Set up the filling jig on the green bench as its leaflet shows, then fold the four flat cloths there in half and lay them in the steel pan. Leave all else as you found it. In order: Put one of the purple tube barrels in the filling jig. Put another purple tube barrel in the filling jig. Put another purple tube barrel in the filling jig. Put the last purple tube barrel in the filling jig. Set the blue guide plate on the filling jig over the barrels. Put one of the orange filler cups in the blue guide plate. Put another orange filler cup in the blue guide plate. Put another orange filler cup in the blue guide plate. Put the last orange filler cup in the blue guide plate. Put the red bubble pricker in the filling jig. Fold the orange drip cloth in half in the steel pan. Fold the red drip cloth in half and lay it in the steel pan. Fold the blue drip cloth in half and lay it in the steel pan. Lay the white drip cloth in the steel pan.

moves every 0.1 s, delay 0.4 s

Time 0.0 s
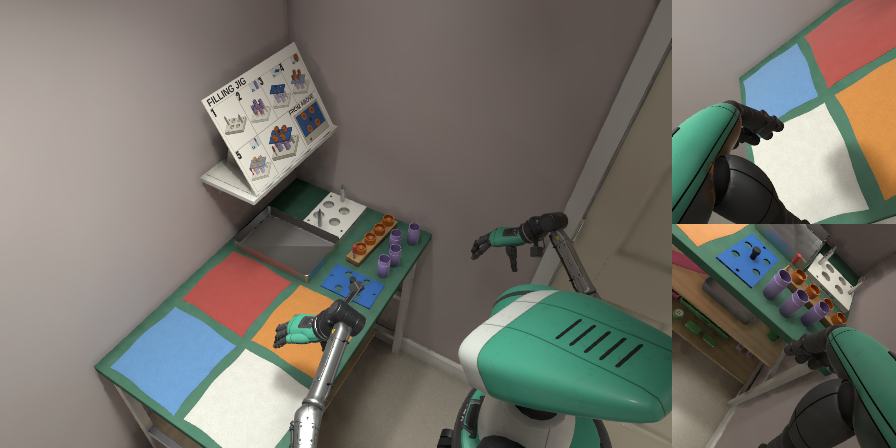C545 R617776488500600501410500543096t515488623i521606624m504606625r487607622l472604602e665761408 L484761408500600500591500458096t515512623i521394624m504394625r487393622l472396602e488713313

hold
R500498500 L500497500e500503499
R500492500e501493500 L500492500e501508500
R501485500e503486500 L501485500e503507500
R501480499e504480500 L501479499e505502501
R500475499e504478501 L501474500e506498501
R500475500e503478502 L500475500e506495501
R500478500e502479501 L500478500e506493501
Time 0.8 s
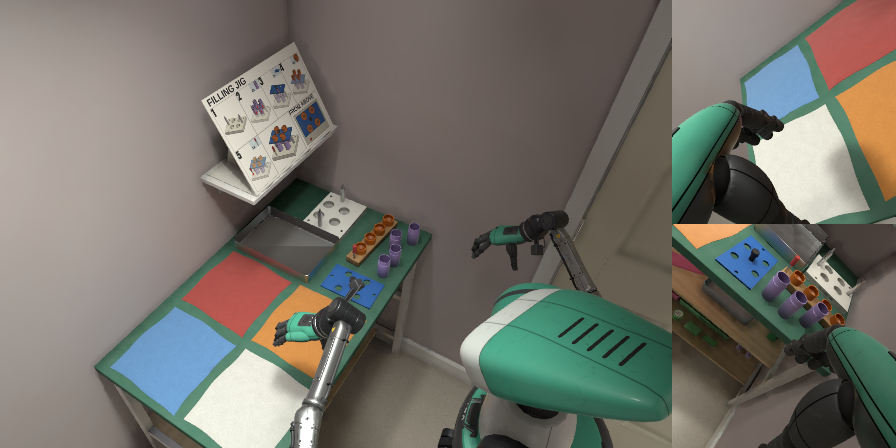C545 R617774488500600501410500543096t515488623i521606624m504606625r487607622l472604602e665759408 L484758408500600500591500458096t515512623i521394624m504394625r487393622l472396602e488715313

R500480500e502480500 L500480500e505490500
R500480500e502480500 L500481500e505490501
R500480500e501481500 L500482500e505491501
R500480500e501480500 L500481500e505490501
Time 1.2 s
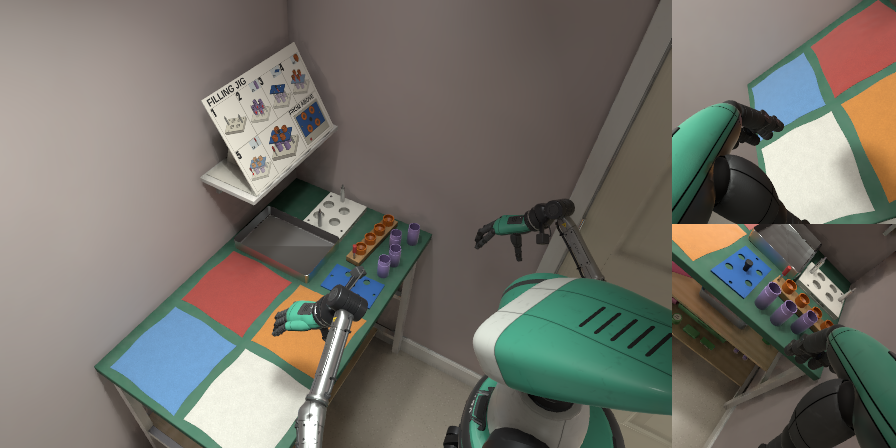C545 R618763488500600501410500543096t515488623i521606624m504606625r487607622l472604602e666750409 L484747408500600500591500458096t515512623i521394624m504394625r487393622l472396602e491714314

R499480500e501480500 L500480500e505490501
R499482500e501480499 L500482500e505491501
R500481500e501480499 L499482500e505491501
R500480500e500480500 L499480500e506493502
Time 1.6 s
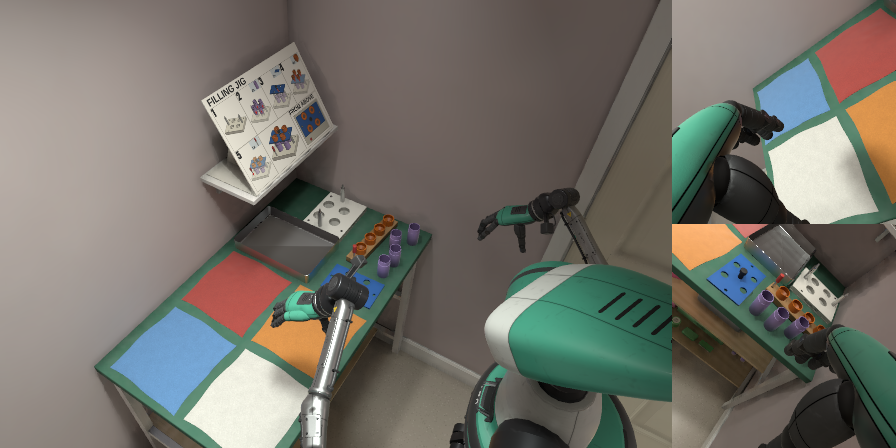C545 R618754488500600501410500543096t515488623i521606624m504606625r487607622l472604602e667741409 L484739408500600500591500458096t515512623i521394624m504394625r487393622l472396602e493710314

R500482500e500481499 L500483501e507496503
R500487500e499483498 L501488501e508499502
Re499491498 L500495500e507505502
R500499500 Le504507501
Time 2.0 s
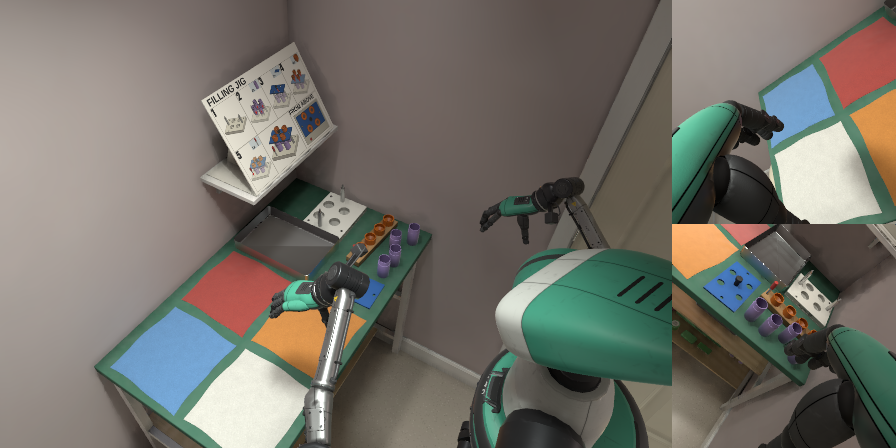C545 R618745488500600501410500543096t515488623i521606624m504606625r487607622l472604602e668732409 L484730408500600500591500458096t515512623i521394624m504394625r487393622l472396602e495705315

hold
hold
hold
R497500499 L499500496
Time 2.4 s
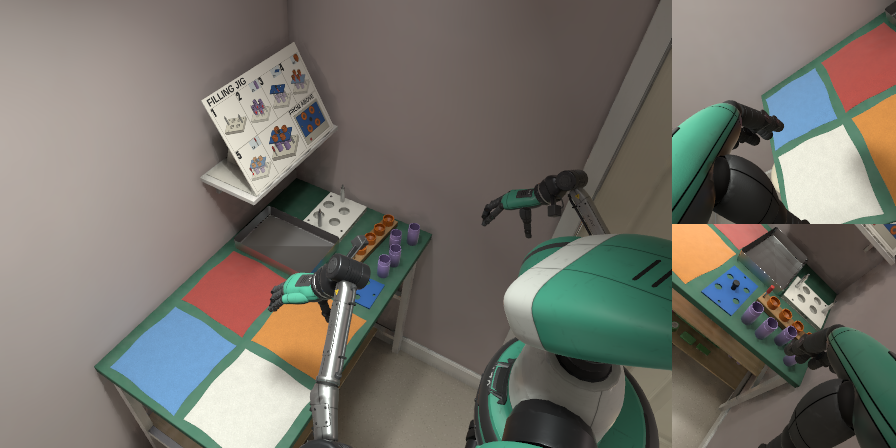C545 R618741488500600501410500543096t515488623i521606624m504606625r487607622l472604602e667725409 L484726408500600500591500458096t515512623i521394624m504394625r487393622l472396602e498705317

R493503497 L497503491
R489506496 L495507486
R485509495500501500500 L492511481
R480512493 L490514475
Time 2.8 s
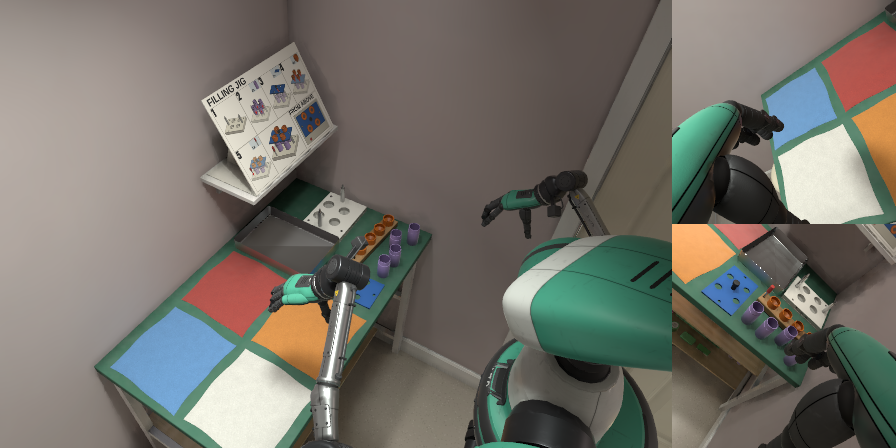C545 R617741488500600501410500543096t515488623i521606624m504606625r487607622l472604602e667726409 L484726408500600500591500458096t515512623i521394624m504394625r487393622l472396602e499706317

R476514492500501500500 L488516470
R472516491500501500500 L487518466
R471518491500502500500 L487520463
R470518490 L487521462
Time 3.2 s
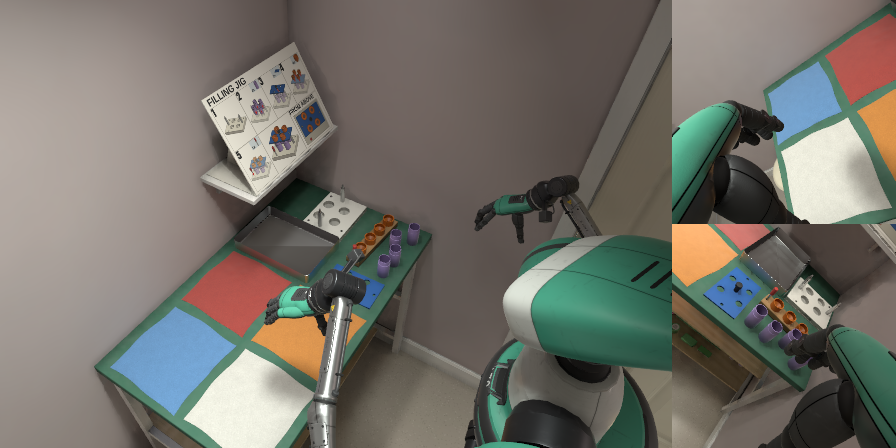C545 R612745486500600500410500543096t515488623i521606624m504606625r487607622l472604602e667727408 L481730401499600500591501458096t515512623i521394624m504394625r487393622l472396602e498709311

R470518489500501501500 L487521462e504504457
R472519489 L489521462e505501457
R473518488500501500500 L492520462e508500457
R475518486500502500500 L495520461500500499500
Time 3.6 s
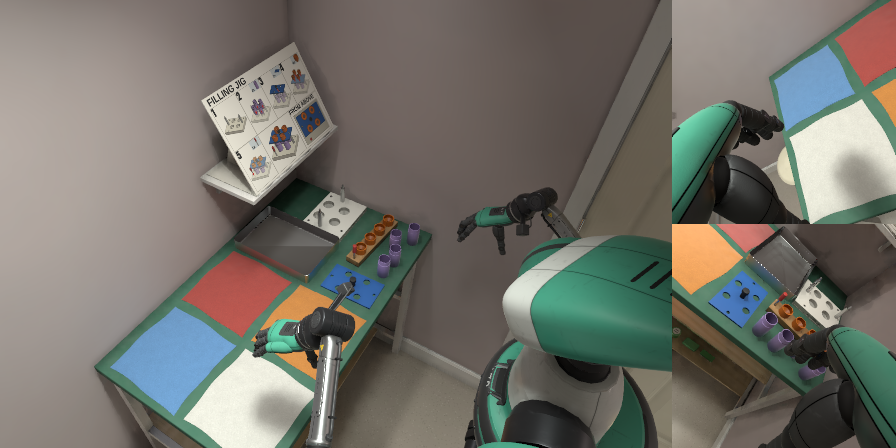C545 R600753482501600500411501545096t515488623i521606624m504606625r487607622l472604602e665730406 L476739386499600500591501458096t515512623i521394624m504394625r487393622l472396602e498713295

R477518483 L497519461
R481519480e487515482 L499520460
R483519478500501500500e484517477 L500519460
R484518475e490510476 L501519460
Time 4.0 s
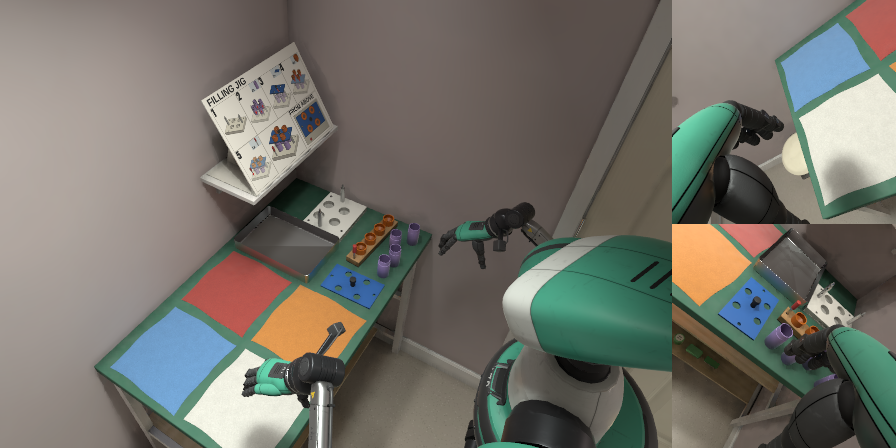C545 R588761477501600500412501547096t515488623i521606624m504606625r487607622l472604602e662733405 L472748369499600500591501457096t515512623i521394624m504394625r487393622l472396602e501715276

R486518473500501500500e496503476 L501519460
R489519472500501500500e498501475 L502519459
R489519471e498500474 L502519460
R490518472500501500500e498500475 L501518462
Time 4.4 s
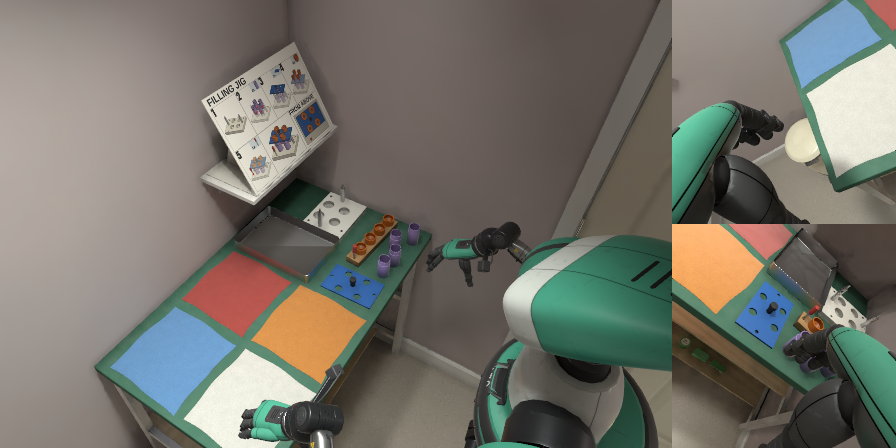C545 R579770468500600500412500548096t515488623i521606624m504606625r487607622l472604602e657739399 L472756351500600500590500457096t515512623i521394624m504394625r487393622l472396602e508712258

R491515475e497499477 L501516465
R492513479e497499481 L501515471
R493510483500501500500e498498485 L501511477
R496508488e499498489 L501508484
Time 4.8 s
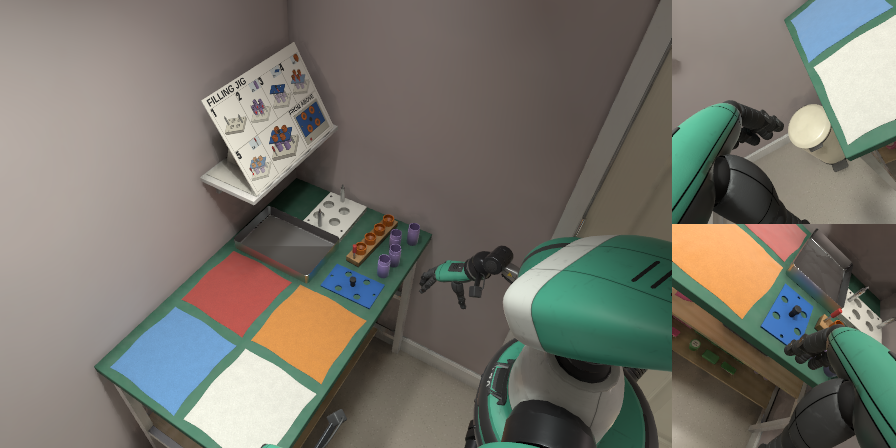C545 R574778455500600500413500549096t515488623i521606624m504606625r487607622l472604602e655739388 L473765334500600500590500457096t515512623i521394624m504394625r487393622l472396602e516704243

R498506493 L501505489
R499502497 L500502495
hold
R500500500
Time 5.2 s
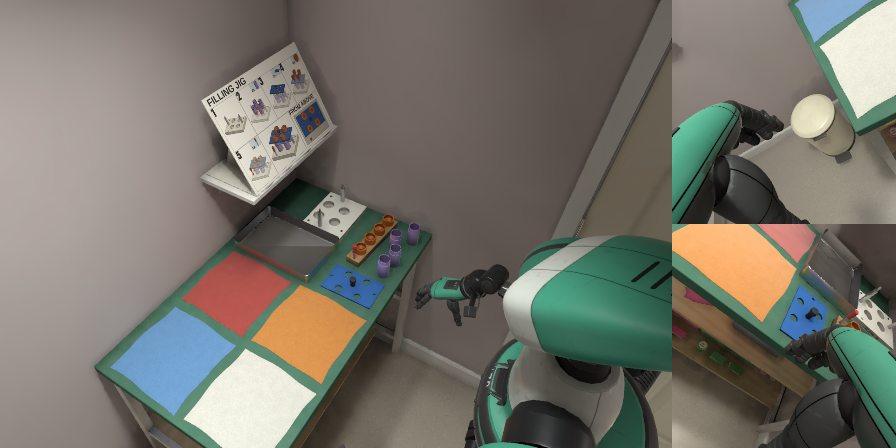C545 R571783447500600500414500551096t515488623i521606624m504606625r487607622l472604602e654739379 L474771322500600500590500457096t515512623i521394624m504394625r487393622l472396602e522695235

L500500500
hold
Rr500499500
Ri501500500m501500500r500480501l501492504
Ri502500500m502500500r501448487l503463506
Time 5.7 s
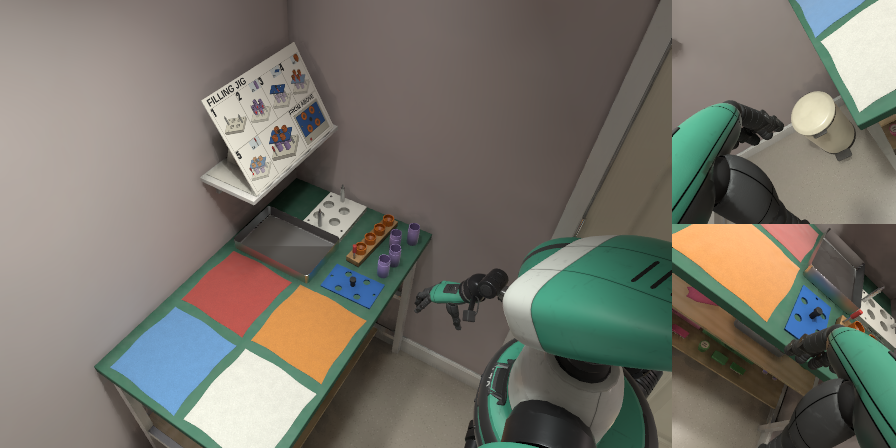C545 R571784445500600500414500551096t515488623i521606624m504606625r487607622l472604602e654739377 L474772320500600500590500457096t515512623i521394624m504394625r487393622l472396602e523693233

Ri502500500r502437457l507439486
Rr502458447l506446460
Rr502486460l505473456
Rr501499487l501496474
Rr500500498l500500491
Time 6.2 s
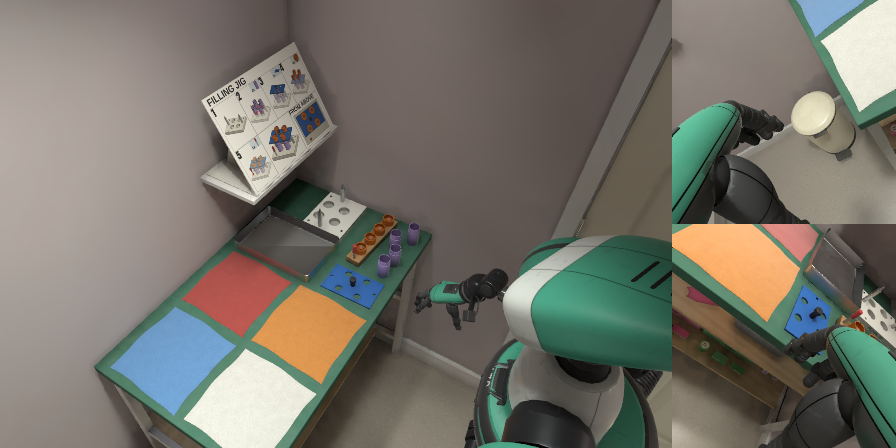C545 R571784445500600500414500551096t515488623i522605624m505606625r488568617l474580609e654739377 L474772320500600500590500457096t515512623i521394624m504394625r487393622l472396602e523693233

Rr500500498
R499500499500499501500l500500498
R496500498500498502500l500500498
R494499496499496503500r500500499
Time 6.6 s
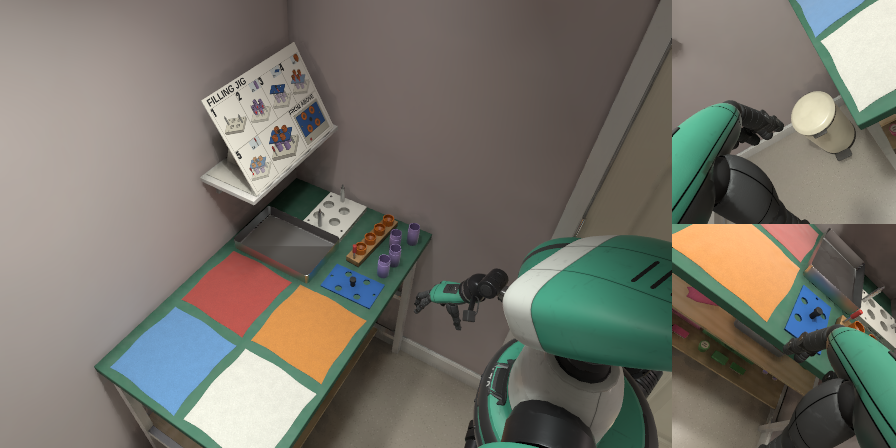C545 R571784445500600500414500551096t515488623i523606624m506606625r490540569l479539564e654739377 L474772320500600500590500457096t515512623i521394624m504394625r487393622l472396602e523693233

R490498494499494504500r500500499l500500498e499501500
R487498492500492506500e498501498
R484498490500491508500e499500499
R482497488500490510500e500500500
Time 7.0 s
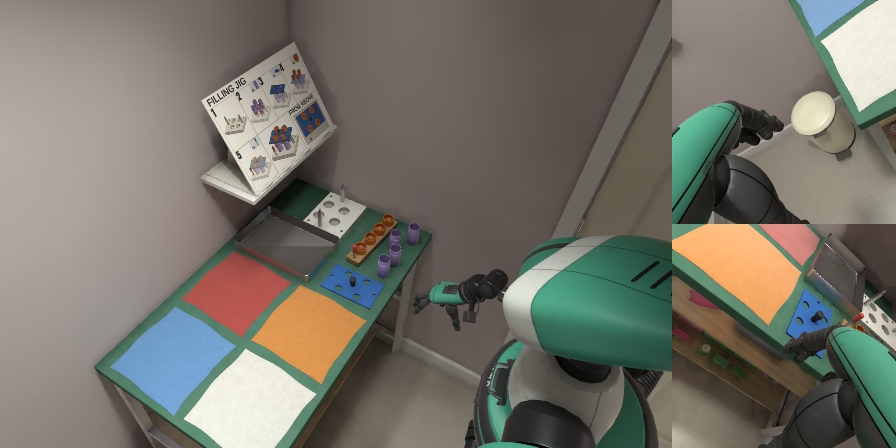C545 R570784445498600500413499549096t515488623i523606624m506606625r490540567l479538562e654738377 L474772320500600500590500457096t515512623i521394624m504394625r487393622l472396602e523693233

R480494487500489512500e500500501
R479492487501488514500e501501501
R477489487501489516500e500501501
R477488488502490517500e500500501
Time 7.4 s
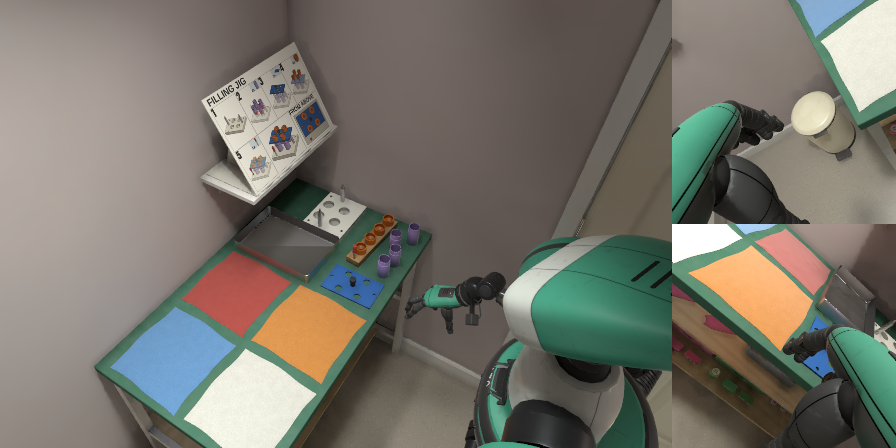C545 R563783440489599498408490537096t515488623i523606624m506606625r490540566l478539560e654739377 L474772320500600500590500457096t515512623i521394624m504394625r487393622l472396602e523693234

R477485490503492519500
R478483493503494520500
R480482496504496520500e500501502 L500500500
R482481500505499520500e500501502
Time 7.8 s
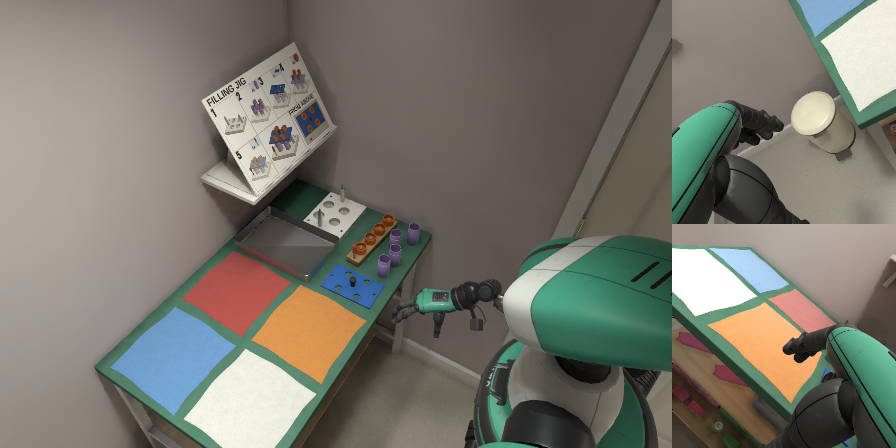C545 R553779434468595496407470521096t515488623i523606624m506606625r490540566l478538560e654739378 L474772320500600500590500457096t515512623i521394624m504394625r487393622l472396602e523694233

R485483504504503519500e500501501
R488484508504506518500e500501501
R491487512504509516500e500501501
R495492517502512513500e499501501
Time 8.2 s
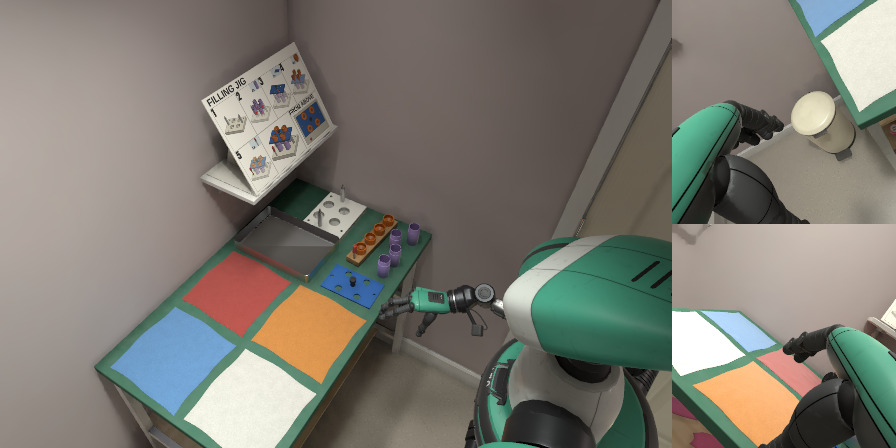C545 R543771431442582497419443511096t515488623i523606624m506606625r490540566l478538560e654739379 L474772320500600500590500457096t515512623i521394624m504394625r487393622l472396602e523693234

R498498519501513510500e498501501
R501504521500515507500e498500501
R504511521499516503500e499500501
R506518519497515499500e499501500
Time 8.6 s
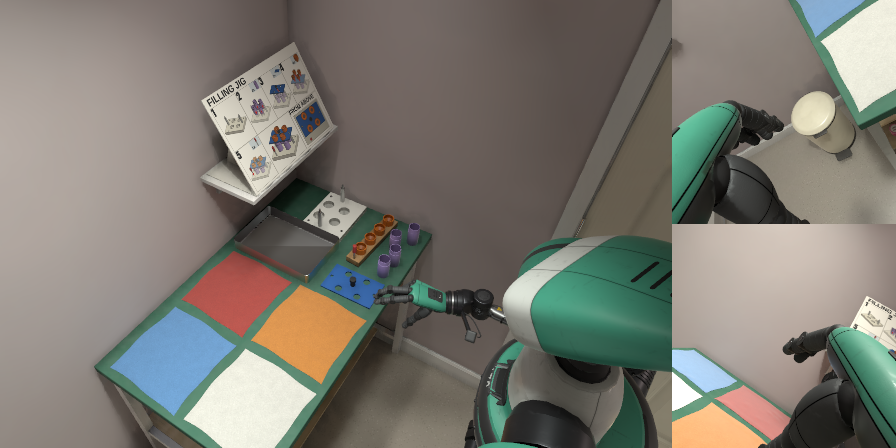C545 R537765436424565508437424515096t515488623i523606624m506606625r490540566l478538560e654739380 L474772320500600500590500457096t515512623i521394624m504394625r487393622l472396602e523694233

R508525516495514496500e499502500
R508529513493513493500e499501501
R503526510489511492500e499502506
R494514507482509494500e498504512
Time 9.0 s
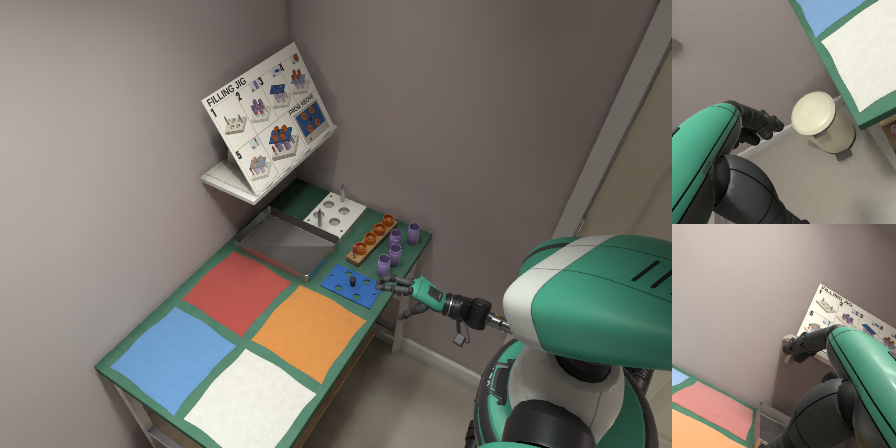C545 R538767445423559524448420529096t515488623i523606624m506606625r490540566l478538560e654739380 L474772320500600500590500457096t515512623i521394624m504394625r487393622l472396602e523693233

R488504503476507495500e498505517
R493502500478505491500e499502515
R510505503487503484500e503498509
R527507506494501479500e507495503
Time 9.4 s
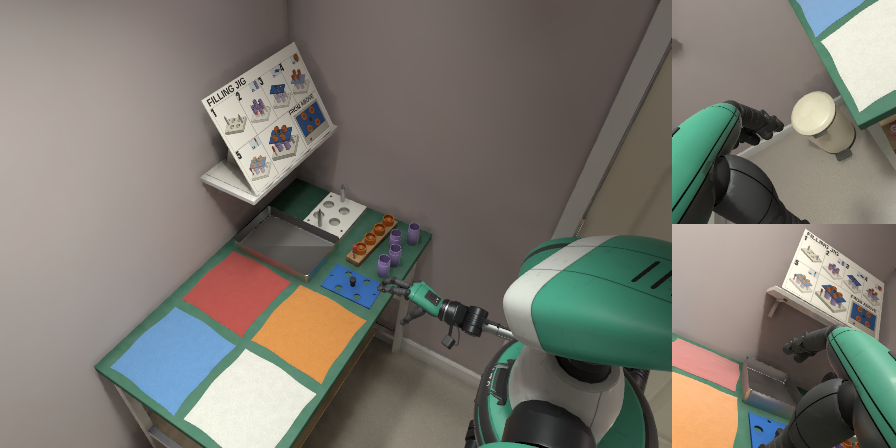C545 R540779451434570528447431549096t515488623i523606624m506606625r490540566l478538560e653740382 L474772320500600500590500457096t515512623i521394624m504394625r487393622l472396602e523693233

R534506505497498478500e509494500
R532503501498495479500e508494500
R529501497498493481500e507494500
R526500494497492483500e506495500
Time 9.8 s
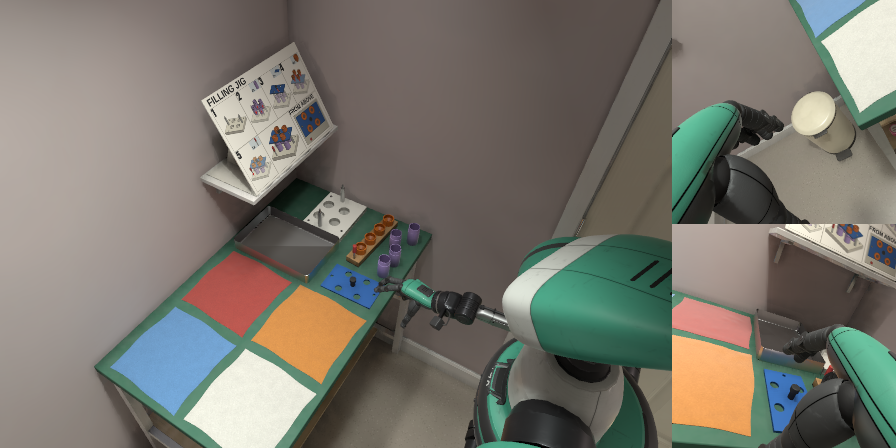C545 R542782452450586512441456568096t515488623i523606624m506606625r490540566l478538560e653741388 L474772320500600500590500457096t515512623i521394624m504394625r487393622l472396602e523693233

R523499492497492485500e506496500
R520497492497492487500e505497500
R517497492498492490500e504497501
R514497493498493492500e504497501
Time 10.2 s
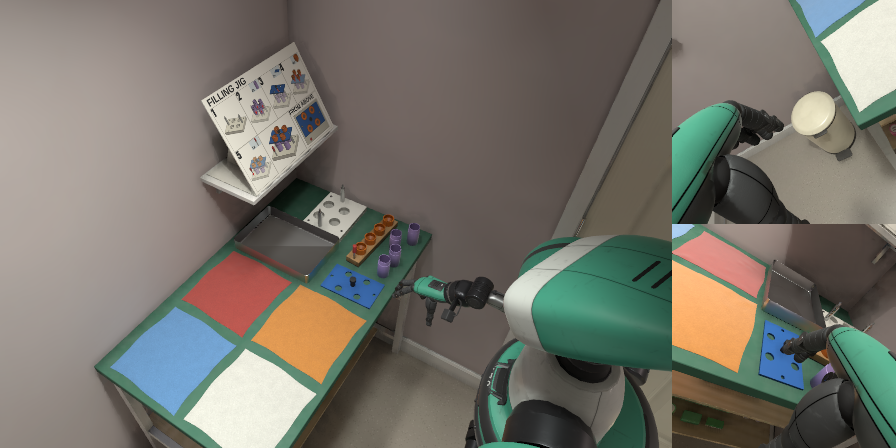C545 R556784452477597507426478564096t515488623i523606624m506606625r490540566l478538560e657738388 L474772320500600500590500457096t515512623i521394624m504394625r487393622l472396602e523693233

R511497494498495494500e503497501
R507498496498496496500e501498501
R504499498499498497500
hold
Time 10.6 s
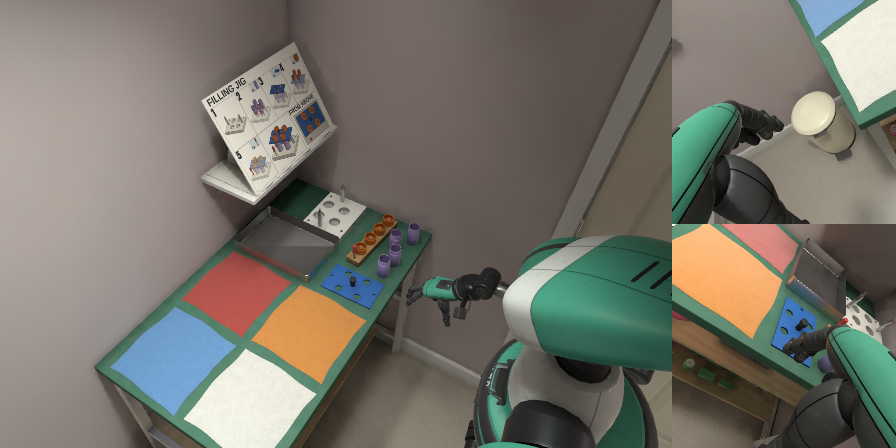C545 R566783448494600502416494555096t515488623i523606624m506606625r490540566l478538560e659737388 L474772320500600500590500457096t515512623i521394624m504394625r487393622l472396602e523693233

hold
hold
B501498500
B506493499
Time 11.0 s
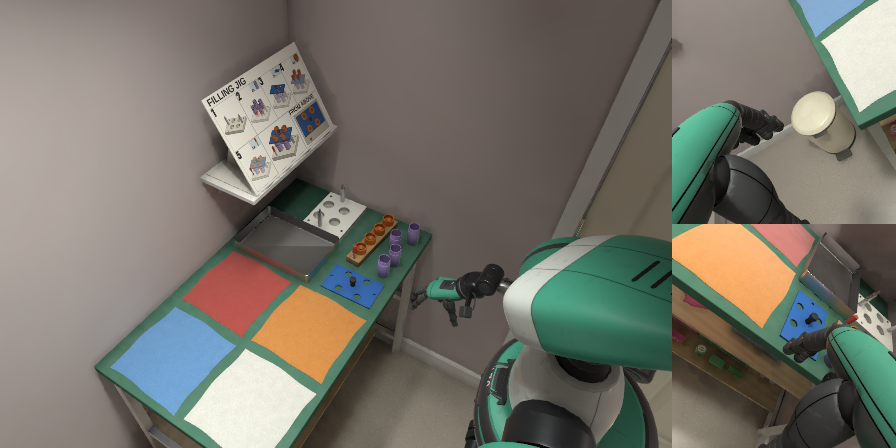C545 R569782446500600500414500551096t515488623i523606624m506606625r490540566l478538560e660736388 L474772320500600500590500457096t515512623i521394624m504394625r487393622l472396602e523693233

B512485497
B518477496
B523469495
B528462493
B532457492
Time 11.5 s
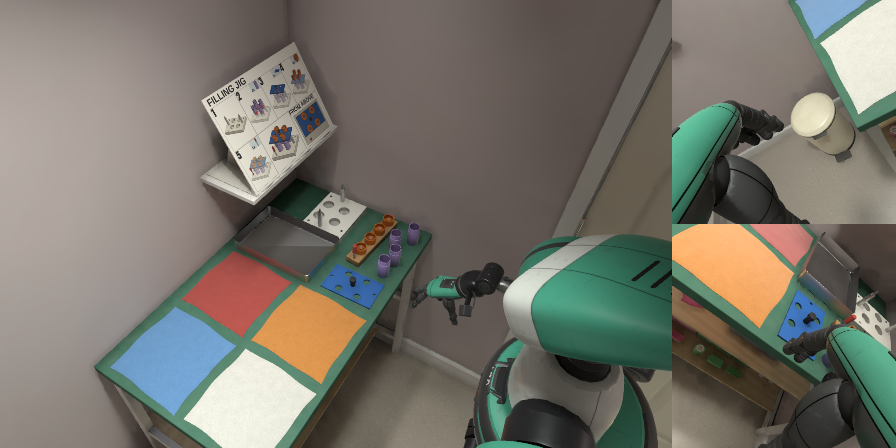C545 R569782448500600501414500551096t515488623i523606624m506606625r490540566l478538560e660736390 L474772321500600500590500457096t515512623i521394624m504394625r487393622l472396602e523693235

B535453492
R500500500 B538449491
B540447490
B541446490
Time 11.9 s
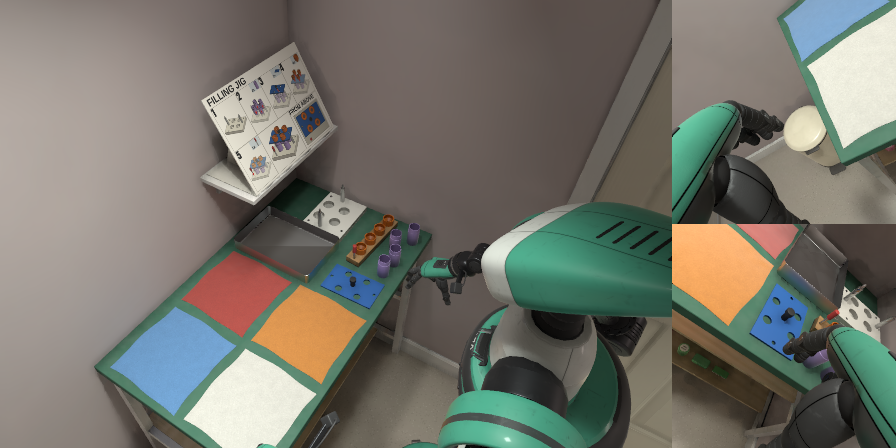C545 R567782467500600500415500553096t515488623i523606624m506606625r490540566l478538560e657736404 L470772342500600500589500455096t515512623i521394624m504394625r487393622l472396602e518693252

B540446491
B539448491
B537451491
B534455492
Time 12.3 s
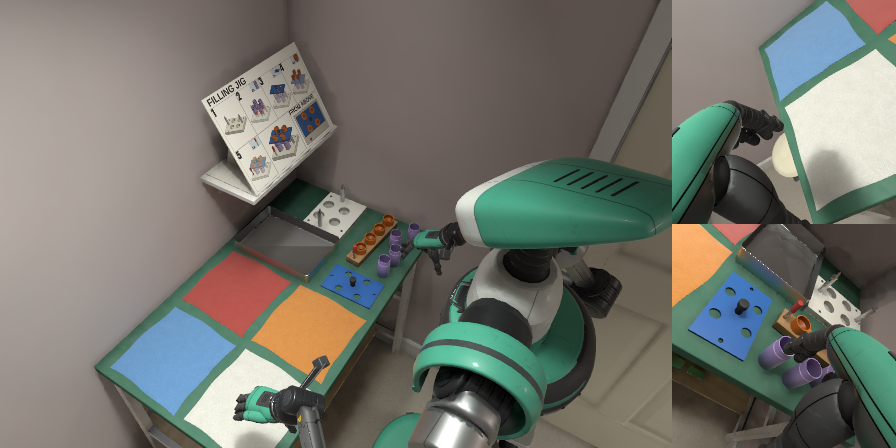C545 R565782495500600500416500555096t515488623i523606624m506606625r490540566l478538560e654736429 L464772373500600500588500453096t515512623i521394624m504394625r487393622l472396602e510693281

B529461493
B525467494
B520474496
B514482497
